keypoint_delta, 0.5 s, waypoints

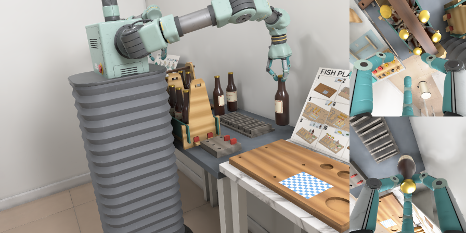R 429 285 1230, 8 100 4, 89 -5 -45, 22, tips 0 -18 146, 16 9 146, -17 10 146. L -106 190 1664, 1 100 -2, 44 -3 -90, 63, tips 0 39 147, 34 -20 147, -34 -20 147. Base. Camera 538, -4 31 95, 99 11 0

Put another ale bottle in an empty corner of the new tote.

R379458537498500495495501510t500527483i466481472m536480471 L499500500498500504502500496t500501500i500499500m499500500 B500500500
